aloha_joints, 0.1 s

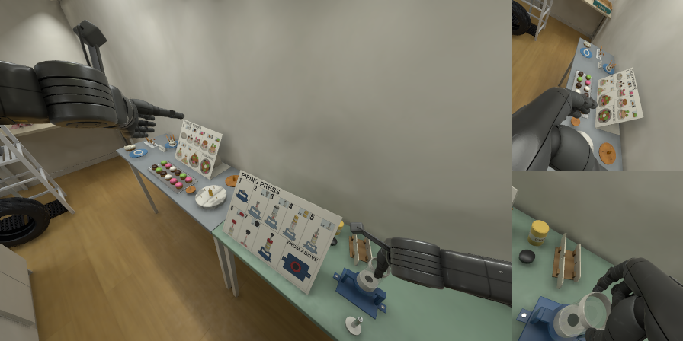R joints 93 69 -114 137 40 -88 116, 357 -312 184, 1 1 -100, 75 -66 0, 27, tips 7 19 124, 19 76 126, 6 45 63, -10 43 56, -22 42 51. L joints -7 134 23 123 -111 55 -8, 496 303 542, 83 -37 -43, -29 -93 23, 96, tips 15 12 123, 21 -106 124, 4 -106 125, -13 -107 122, -28 -104 102. Torso joints 386. Base. Head 6 36. Camera 80 11 694, 81 9 -59, 11 -99 0
[-0.124, 2.337, 0.406, 2.148, -1.936, 0.964, -0.137, 1.00, 0.015, 0.012, 0.123, 0.021, -0.106, 0.124, 0.004, -0.106, 0.125, -0.013, -0.107, 0.122, -0.028, -0.104, 0.102, 1.622, 1.210, -1.998, 2.385, 0.691, -1.544, 2.026, 0.28, 0.007, 0.019, 0.124, 0.019, 0.076, 0.126, 0.006, 0.045, 0.063, -0.010, 0.043, 0.056, -0.022, 0.042, 0.051, 0.386, 0.000, 0.000, 0.000, 0.112, 0.624]

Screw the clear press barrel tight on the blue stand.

[-0.122, 2.336, 0.405, 2.150, -1.936, 0.964, -0.138, 1.00, 0.015, 0.012, 0.123, 0.021, -0.106, 0.124, 0.004, -0.106, 0.125, -0.013, -0.107, 0.122, -0.028, -0.104, 0.102, 1.631, 1.322, -2.014, 2.409, 0.620, -1.359, 1.757, 0.13, 0.022, 0.039, 0.120, 0.017, 0.053, 0.120, 0.006, 0.044, 0.063, -0.010, 0.043, 0.056, -0.022, 0.042, 0.051, 0.386, 0.000, 0.000, -0.002, 0.112, 0.624]
